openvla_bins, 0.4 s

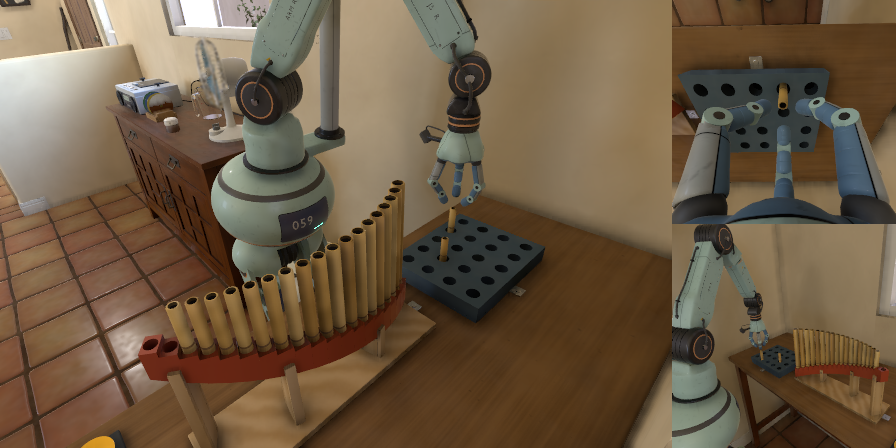R 260 -61 821, 6 85 52, 98 -15 12, 32, tips 0 -24 146, 21 12 147, -20 12 147. Base. Camera 520, -7 -85 -52

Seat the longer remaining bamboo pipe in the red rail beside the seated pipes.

128 136 133 128 127 130 58 128 128 128 128 128 128 128 128 128 128 128 128
